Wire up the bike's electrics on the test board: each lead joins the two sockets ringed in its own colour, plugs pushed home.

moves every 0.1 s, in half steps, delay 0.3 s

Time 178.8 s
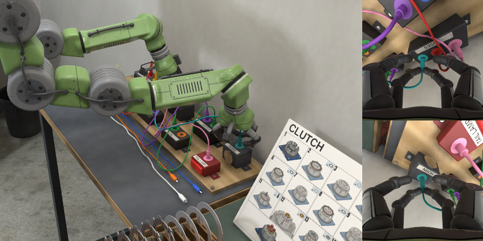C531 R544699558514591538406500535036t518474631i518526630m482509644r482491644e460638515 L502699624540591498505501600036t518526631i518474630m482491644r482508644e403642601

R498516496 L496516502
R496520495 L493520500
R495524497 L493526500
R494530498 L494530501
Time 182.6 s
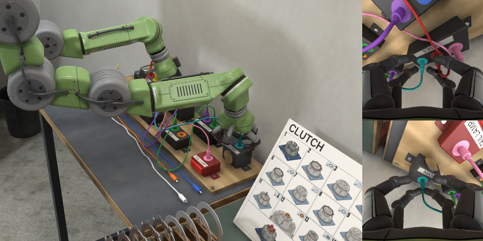C531 R544701558514591538406500535036t518474631i518526630m482508643r482491643e460639515 L501702624540591497505501600036t518526631i518474630m482484646r482516647e403643601

Rm500503499r500498499
Rm500508498r500492498
Rm500508498r500492498
Rm500509498r500492498
Rm500505502r500495502
Rm500500503r500500503
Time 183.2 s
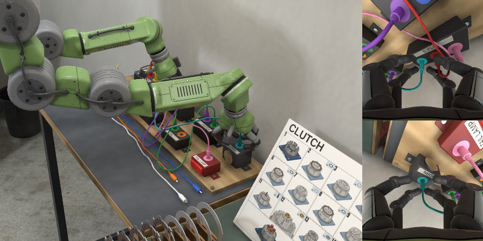C531 R544701558514591538406500535036t518474631i518526630m482512642r482488642e460639515 L502702625540591497505501600036t518526631i518474630m482484646r482516647e403643601

Rm500496503r500504503
Rm500497503r500503503
Rm500499503r500501503
hold
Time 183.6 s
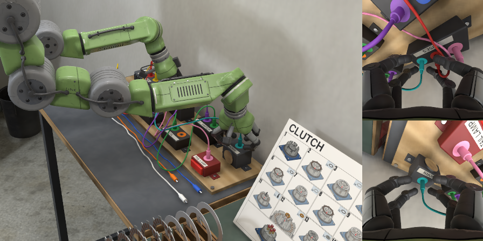C531 R544701558514591538406500535036t518474631i518526630m482518643r482482643e460639515 L502702625540591497505501600036t518526631i518474630m482484646r482516647e403643601

hold
R495486497 L497486498
R493472496 L492472497
R487454494498500499500 L486452496502502501500
R482438491496498500500 L475438494502504504500
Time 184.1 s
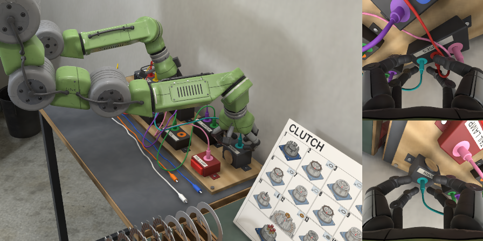C531 R544701558514591538406500535036t518474631i518526630m482516647r482484647e460639515 L502702625540591497505501600036t518526631i518474630m482484646r482516647e403643601

R473434483487492499500 L460432496507508511500
R465438473476488497500 L444438502512512522500
R455454462464484496500 L424452511517518532500
R448472455456478498500 L409470520522522540500
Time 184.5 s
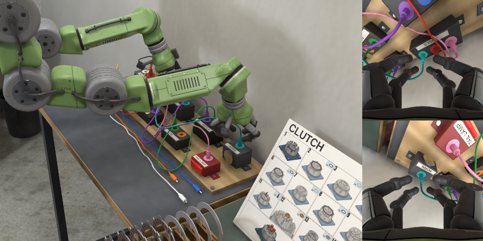C531 R542692556514592537406501535036t518474631i518526630m482516647r482484647e458637515 L499692624540592498506500600036t518526631i518474630m482484646r482516647e401641600

R443486452452476498500 L403486526524524544500
R442496449450478497500 L401498529526524545500
R442504446450478497500 L398504530526524545500
R442506446453476496500 L398506530526524545500
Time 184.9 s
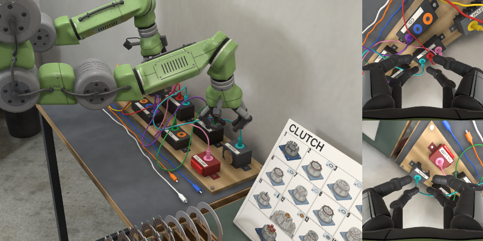C531 R533682547514598516403510522036t518474631i518526630m482516647r482484647e452634515 L483682626520598506520490598036t518526631i518474630m482484646r482516647e398635599

R440506445451476495500 L398506530526524545500
R442508446450478497500 L399506528524524544500
R448520455450478497500 L404512529524524544500
R455536462450476497500 L411524529526524545500
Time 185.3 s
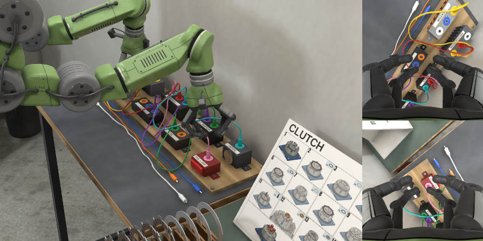C531 R522682535518597483402518500036t518474631i518526630m482516647r482484647e441636515 L461682633491597524541481589036t518526631i518474630m482484646r482516647e393635597

R464552470450476497500 L426546531526524545500
R472566477453478496500 L440568531526524545500
R478572486454478494500 L455578526525524542500
R483572489456478495500 L466582521523522538500
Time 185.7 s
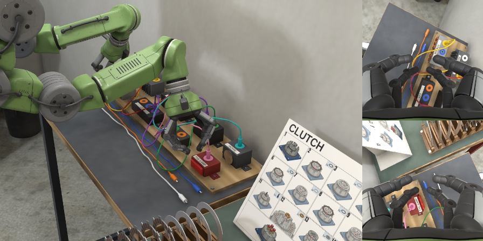C531 R511686524527584453404517476036t518474631i518526630m482516647r482484647e429643513 L440684640468583545562483576036t518526631i518474630m482484646r482516647e385639593

R485568493460480496500 L478578512520520532500
R489558498467484496500 L487566506517516525500
R494542501476488497500 L494546501511512516500
R497526501485492498500 L498528499505508510500
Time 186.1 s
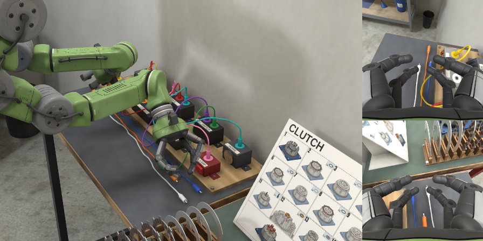C531 R506701520539562432411508456036t518474631i518526630m482516647r482484647e424650512 L429700646454561565578493562036t518526631i518474630m482484646r482516647e383649591

R497512501 L499512497
hold
L497500498
R498498499500500500500
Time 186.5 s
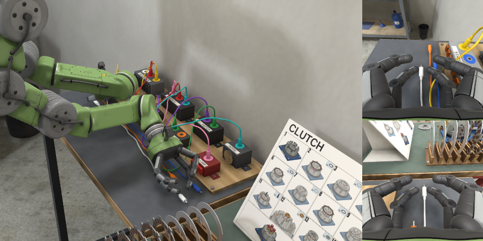C531 R506710520547547425415500447036t518474631i518526630m482516647r482484647e425654514 L428710648453547574584500554036t518526631i518474630m482484646r482516647e386653591

hold
hold
hold
hold
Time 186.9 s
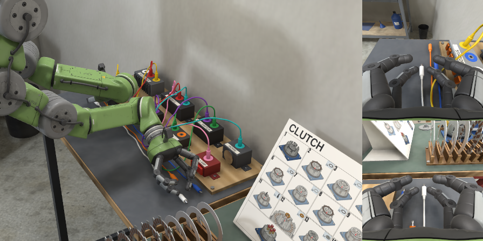C531 R505711520548547425416500446036t518474631i518526630m482516647r482484647e425654514 L428711647453547574585500553036t518526631i518474630m482484646r482516647e386653591

R499500497
L498498499502500501500
R498500499
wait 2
R492508502500504500500 L500510496501496498500
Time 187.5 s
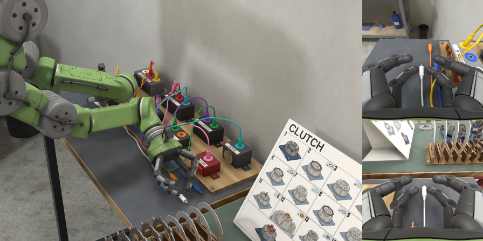C531 R506711520548547425416500446036t518474631i518526630m482516647r482484647e426654514 L428711647453547575585500553036t518526631i518474630m482484646r482516647e386653591

R487516506500508500500 L502520489501492498500
R488516504498506499500 L502516489502492501500
R490510501497504498500 L495510492502494501500
R484506495494506498500 L486506489505494503500
